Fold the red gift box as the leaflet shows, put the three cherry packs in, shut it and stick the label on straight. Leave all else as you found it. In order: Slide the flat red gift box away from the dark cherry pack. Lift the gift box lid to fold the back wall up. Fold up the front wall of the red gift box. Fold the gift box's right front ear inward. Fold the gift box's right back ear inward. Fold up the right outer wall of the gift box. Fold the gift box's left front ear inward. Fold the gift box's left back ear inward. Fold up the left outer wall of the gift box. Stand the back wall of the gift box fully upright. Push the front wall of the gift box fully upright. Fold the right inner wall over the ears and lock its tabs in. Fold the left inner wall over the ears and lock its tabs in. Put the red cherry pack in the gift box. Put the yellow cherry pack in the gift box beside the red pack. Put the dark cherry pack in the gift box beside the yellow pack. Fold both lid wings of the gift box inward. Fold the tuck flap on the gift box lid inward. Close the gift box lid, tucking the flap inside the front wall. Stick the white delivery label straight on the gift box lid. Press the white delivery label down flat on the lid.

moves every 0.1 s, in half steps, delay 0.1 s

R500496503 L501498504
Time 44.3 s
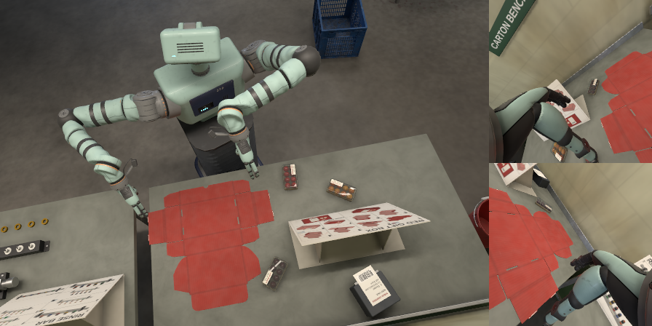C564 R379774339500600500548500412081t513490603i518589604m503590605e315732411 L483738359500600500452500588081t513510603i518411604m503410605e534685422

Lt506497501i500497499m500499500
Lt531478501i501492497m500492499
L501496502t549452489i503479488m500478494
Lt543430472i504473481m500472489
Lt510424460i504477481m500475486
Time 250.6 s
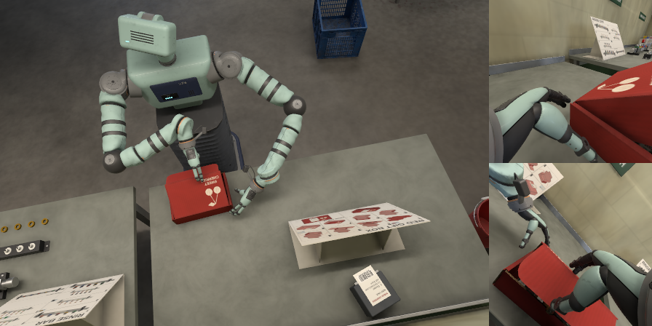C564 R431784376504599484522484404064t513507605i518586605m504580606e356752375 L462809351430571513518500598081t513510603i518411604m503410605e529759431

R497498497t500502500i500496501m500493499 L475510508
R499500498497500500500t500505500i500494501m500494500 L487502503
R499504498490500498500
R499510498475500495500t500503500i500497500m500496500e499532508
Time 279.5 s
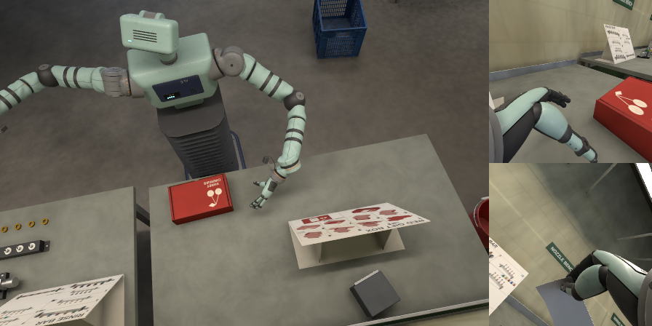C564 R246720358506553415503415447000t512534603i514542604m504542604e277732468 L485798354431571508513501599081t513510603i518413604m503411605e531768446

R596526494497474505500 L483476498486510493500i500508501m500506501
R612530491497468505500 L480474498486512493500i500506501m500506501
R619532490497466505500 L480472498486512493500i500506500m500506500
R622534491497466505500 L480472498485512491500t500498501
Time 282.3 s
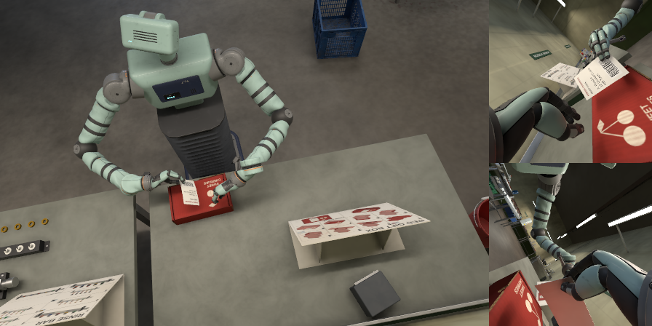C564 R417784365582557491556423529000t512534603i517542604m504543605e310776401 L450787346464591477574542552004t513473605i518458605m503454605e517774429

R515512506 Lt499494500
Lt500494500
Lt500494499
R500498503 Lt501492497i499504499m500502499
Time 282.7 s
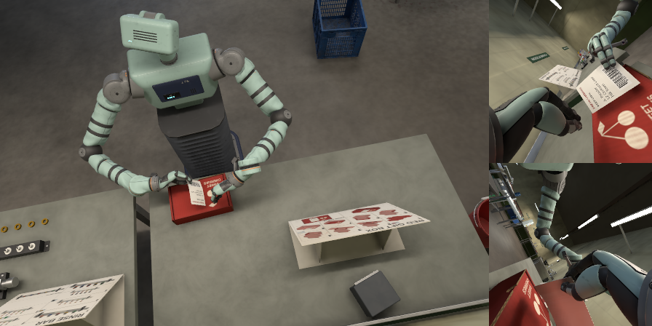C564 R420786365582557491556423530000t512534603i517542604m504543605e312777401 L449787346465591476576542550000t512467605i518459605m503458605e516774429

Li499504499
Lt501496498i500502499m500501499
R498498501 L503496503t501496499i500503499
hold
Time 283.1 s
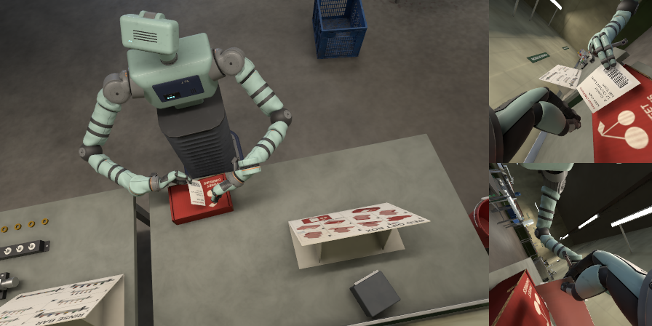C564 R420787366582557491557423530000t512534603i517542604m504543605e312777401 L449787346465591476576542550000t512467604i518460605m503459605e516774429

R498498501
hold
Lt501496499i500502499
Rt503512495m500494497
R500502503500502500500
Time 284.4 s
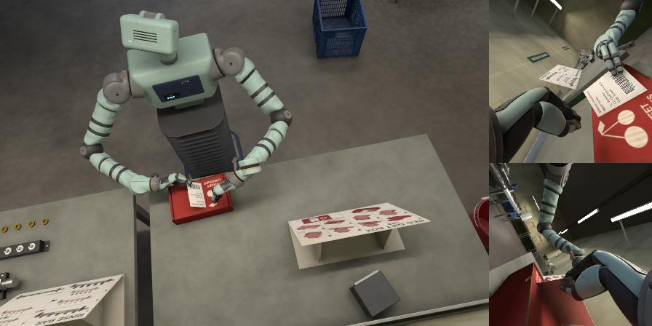C564 R417794365580559486560423523000t513534603i517542604m504543605e310780406 L449787346465591476576542550000t512467604i518460605m503459605e516774429

R492512499503506500500
R494512499 Li500499500
R496512501501504502500 Lt500496499
R497510503503504500500
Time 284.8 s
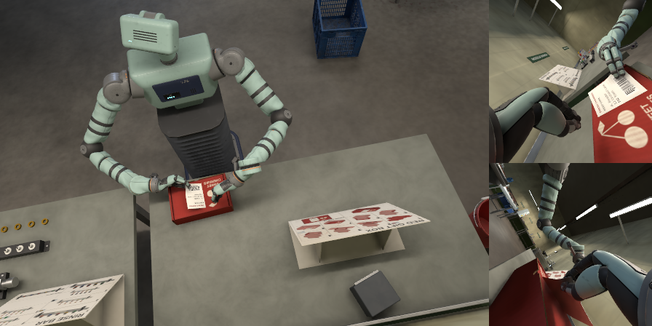C564 R416798365579559485561423519000t513534603i517542604m504543605e309782408 L449787346465591476576542550000t512467604i518460605m503459605e516774429

R500508503503504500500
R500504503
R500500503 Lt501497499
hold
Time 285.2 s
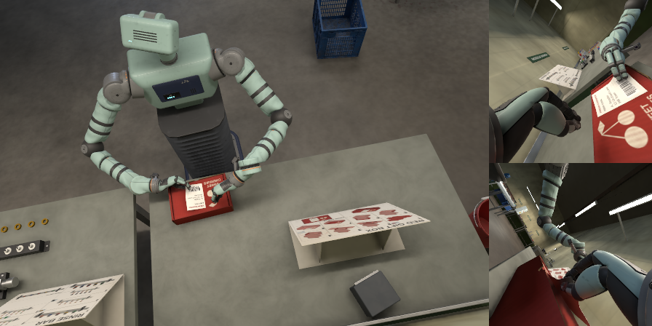C564 R416799365579560484562423517000t513534603i517542604m504543605e309782409 L449787346465591476576542550000t511467604i518460605m503459605e516774429

hold
R498498501 L475500505
L447504505
L427508503
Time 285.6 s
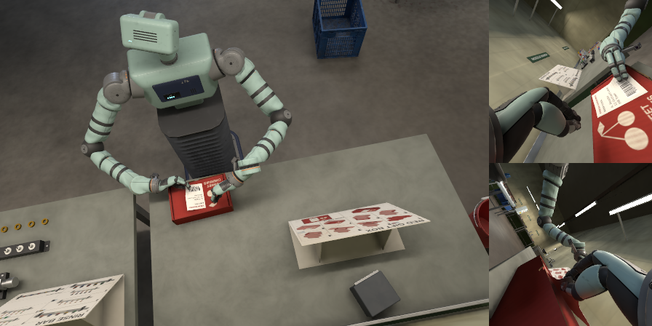C564 R416799365579560484562423517000t513534603i517542604m504543605e309782409 L444788347465591477575542550000t511467604i518460605m503459605e514774428

R498496501 L417512503
R498496501 L423522501
L440528500
L467528501
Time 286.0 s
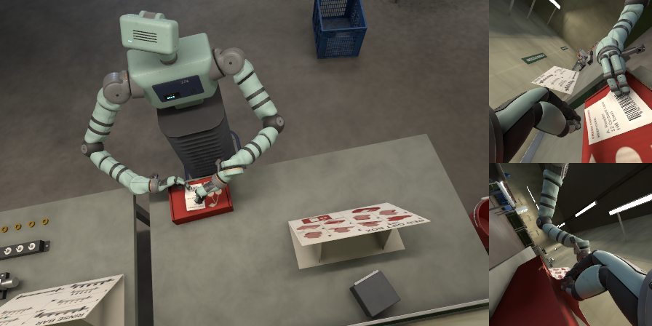C564 R415799364579559484562423517000t513534603i517542604m504543605e309782409 L429792346465591477576542550000t511467604i518460605m503459605e505778423

L491528502
L500526503
L503524503
L501520502
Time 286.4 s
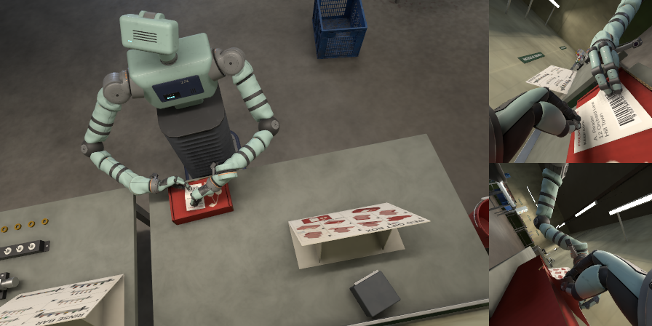C564 R415799365579560484562423517000t513534603i517542604m504543605e309782409 L426799346465591476576542550000t511467604i518460605m503459605e503781425

L501516502
L501512502
L501506502t501490495i500505497m500504498
L498492501t502482491i499512494m501507497
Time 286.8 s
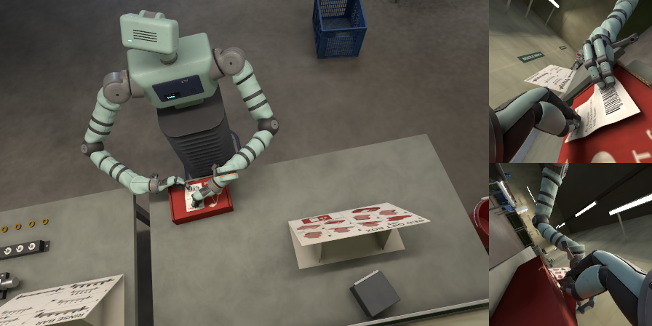C564 R415799365579560484562423517000t512534603i517542604m504542605e309782409 L427801347465591476575542550000t512464603i518460605m503459605e503782425

L497476505t503479488i499514492m501508496
L493468529t503482490i500510494m501506496e508502506
L491476549t503490496i503503498m500504498
L493494539t503499499i504497501m499501499
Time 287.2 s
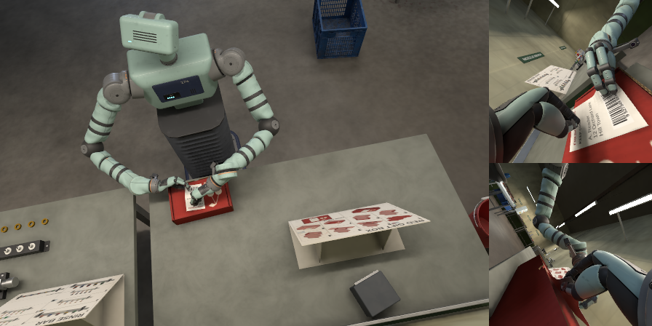C564 R415800364579560484562423517000t513534603i517542604m504542605e309782409 L425797350465591476575542550000t508463601i515462603m504458605e505782427

L497508521t502503501i505496502m499500500
L499516508
L500520503
L500518503t500497499i499503499m500502499
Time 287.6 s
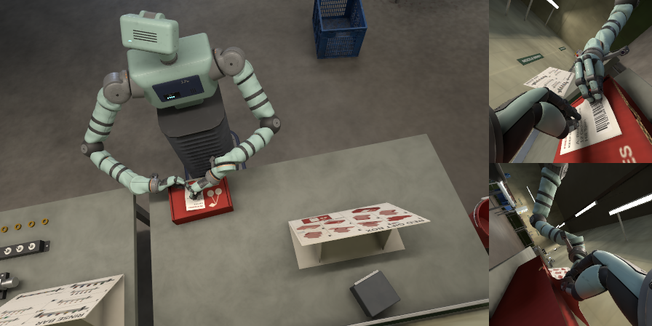C564 R415799364579560484562423517000t513534603i517542604m504542605e309782409 L424800354465591476575542550000t511466602i520457606m503458605e505784429

L500514503t501487494i498510495m500505497
Lt503479489i497516492m501508495
Rm500497498 L501506502t503480490m501508496
hold
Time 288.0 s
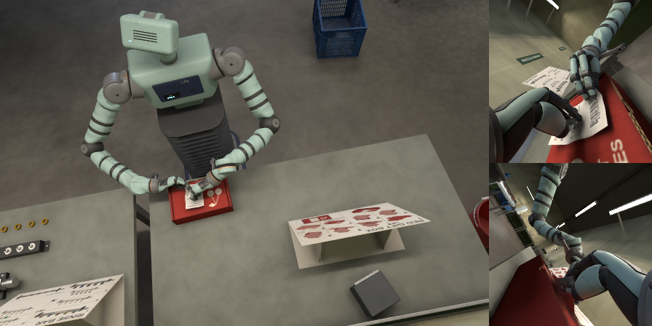C564 R415799365579560484562423517000t513534603i517542604m504541604e309782409 L424801354465590476575543550000t511460600i518463603m503458604e504785430

Lt504483492i500511494
hold
Lt506482492
L501502502i500512494
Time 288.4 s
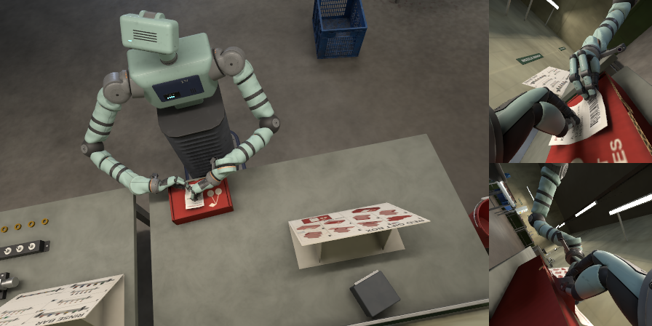C564 R415799365579560484562423517000t513534603i517542604m503541604e310782409 L424801354465590476575543550000t509459601i516463603m502459604e504785430

L500494500t505486493i500510496m502507497
L500482500t503494497i501505498m502505498
L502470496500502500500t502502500i502500500m502502499
L508466491t501505501i502497501m502501500
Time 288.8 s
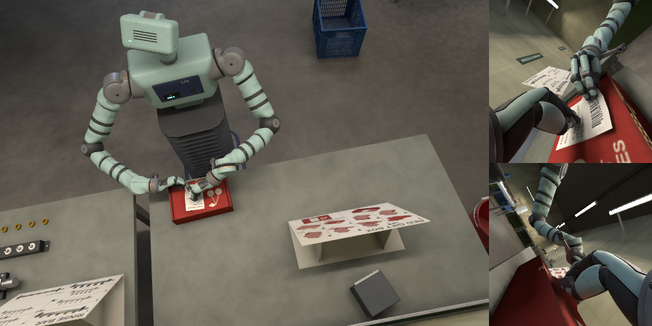C564 R415799364579560484562423517000t513534603i517542604m503542604e309782409 L424799354465591477576542550000t510460601i518463604m502458605e505783428

L513468481500500500500
L515472475
Rt500512495m500498498 L515480475t500502500i501497501
L512488480
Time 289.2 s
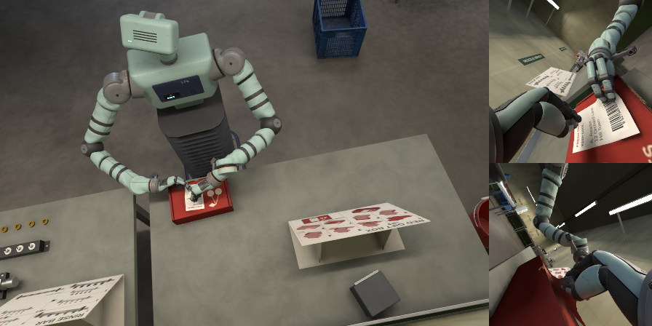C564 R415799365579560484562423517000t513534603i517542604m503542604e309782409 L427793348465591477576542550000t510463601i519462604m503458606e506779424

L505494491
L502496499i501497501
hold
hold
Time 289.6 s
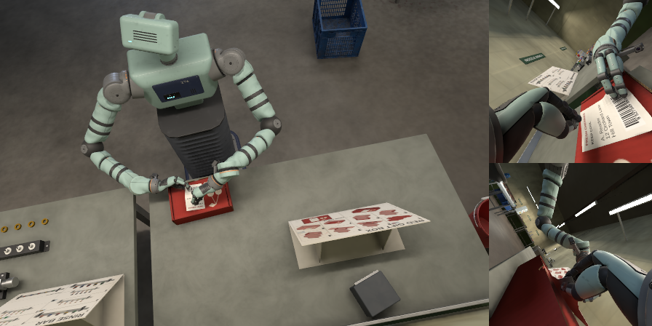C564 R415799365579560484562423517000t513534603i517542604m503543604e309782409 L428793347465591477576542550000t510463601i519461604m503458605e505778423

L508510509
L514524514
L510528512
L504524507
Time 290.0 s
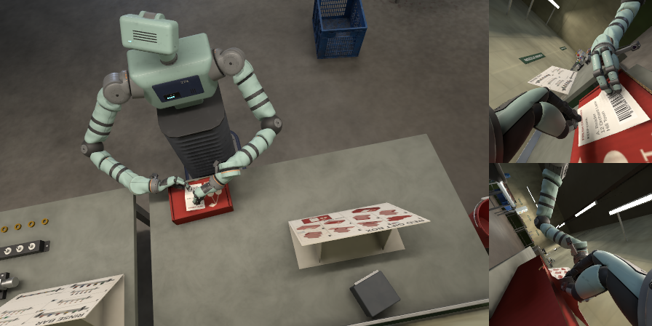C564 R415799365579560484562423517000t513534603i517542604m503543604e309782409 L430796348465591477576542550000t510463601i519461605m503458605e506780426

L499522506
L500518503
L500510503
L500504503
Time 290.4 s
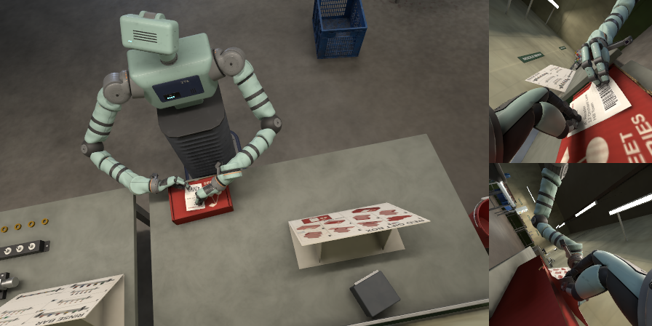C564 R415799365579560484562423517000t513534603i517542604m503543604e309782409 L430801349465591477576542550000t511463601i519461605m503459605e506782428

hold
hold
hold
R501496502t500506498i500494498m500498500
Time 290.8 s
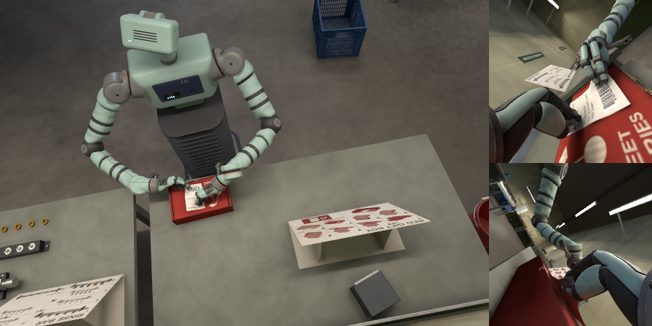C564 R415799365579560484562423517000t512534603i517542604m503543604e309782409 L430801349465590476576543550000t511463601i519461605m503458605e506782428

R501494502t499500500i500499500m500499500 Li501498501
Rt500499500i500501500m500501500 Lt499502500m499500500
R500494500t500498500i500502500m500502500
R498494501t500498500i500502500m500503500
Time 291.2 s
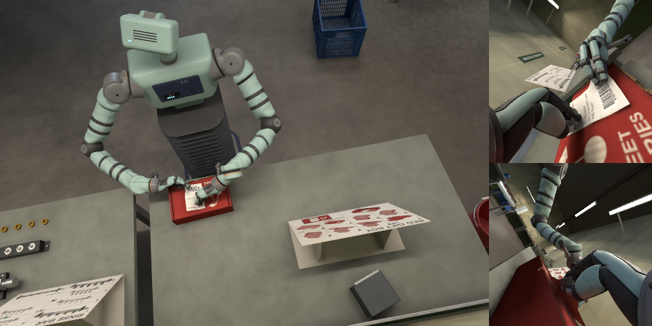C564 R415799365579560484562423517000t512533603i517543605m503544604e309782408 L430801349465590476576543550000t511463601i520459605m503458605e506782428

R497494503t500497500i500503500m500503500
R493494501t501493500i500508500m500508500 Lt499501501i499500500m501501500
R486494501t501491501i500508501m500507501 Li499501500
R478494502t502492501i501507501m500506501 Lt501492497i498507497m501504498
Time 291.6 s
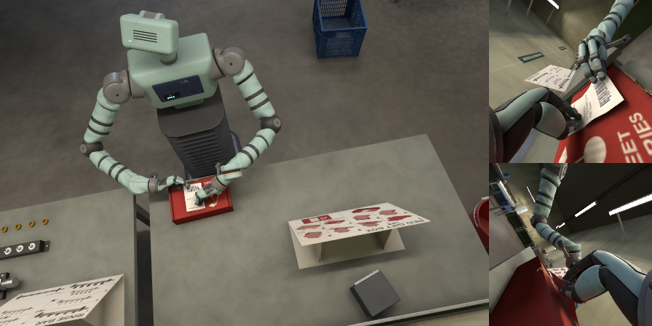C564 R414798364579560484562423517012t512526604i517550605m503551604e308781409 L430801349465590476576543550000t510464601i520458605m503458605e506782428

R474492503t502494501m501503501 Lt502483493i497514494m501507497
R468490503t502496501 Lt503479490i497514492m501509495
R466488502t502498500 Lt504480491
R460480502 Li500511494
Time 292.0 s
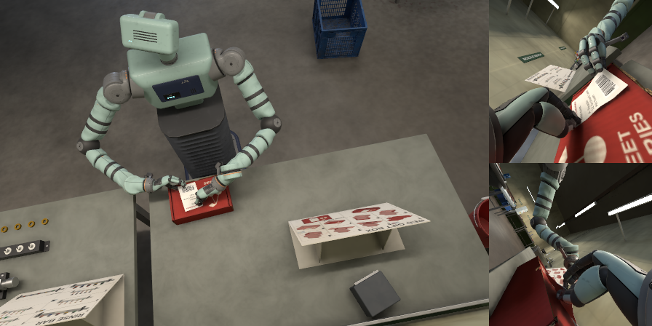C564 R408797365579560484562423517021t512520605i518553606m504553605e304779412 L430801349465590476576543550000t509461601i516464603m504457605e506782428

R453472502t502501500
R442460509 Lt506482491
R433452516t500502500
R430448519 Lt505484493i500510495m500509496
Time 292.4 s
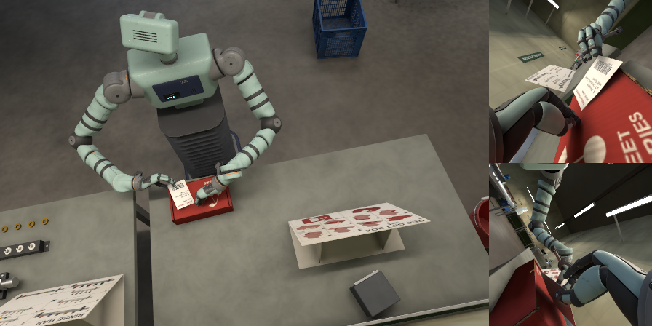C564 R396790366579560484562423517021t514520605i518554606m504554605e294772417 L430801349465591476576543550000t510460601i517464603m504457605e506782428

R433448519t499502500 Lt503492496i501504498m500506497
R437452518t499502500e465462536 Lt502500500i502499501m500503499
R447460515t499502500e473470533 Lt502504501i502497501m500501500
R471474508e486482517 Lt501503501
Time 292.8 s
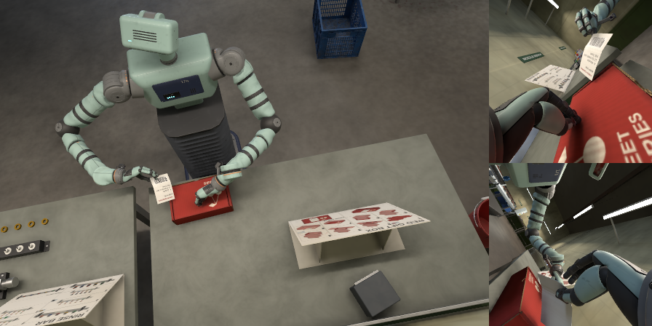C564 R381780370578560484562423517019t513522605i518554606m504554605e286762426 L430801349465591476576542550000t510461602i519462604m503457605e506783428

Re498496504
hold
hold
hold
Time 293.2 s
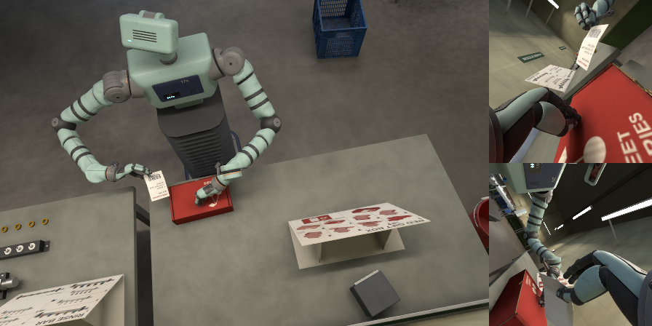C564 R379778370579559484562423517018t513523605i518554606m504554605e285762426 L430801349465591476576542550000t510462602i519460604m502457606e505782428

Lt500502500
hold
hold
Rt499500499 Li501499501
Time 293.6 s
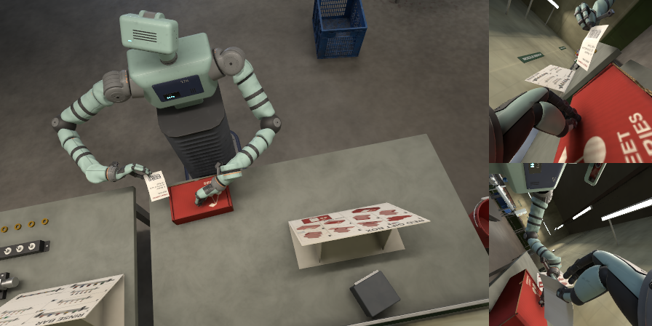C564 R379778370579559484562423517018t513523605i518554606m504554605e285762426 L430801349465591476576542550000t510462601i519460604m502457606e506782428

hold
hold
hold
Li499500500m501502500
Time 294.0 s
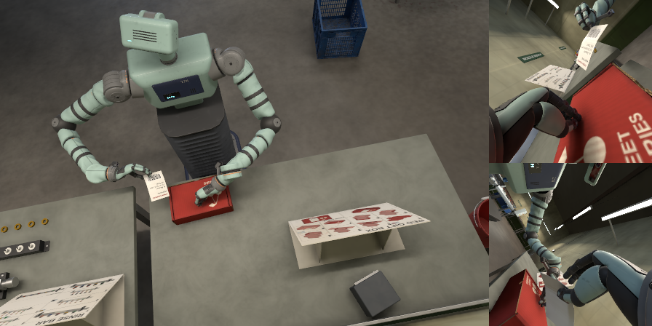C564 R379778370579559484562423517018t512523604i518554606m504554605e285762426 L430801349465591476576542550000t510463601i520459605m502457606e506782428

Lt500501501
Rt500500501 Li499501500
hold
Rt500499501i500495500m500496500 L504496502t501499500i499502499m500502499
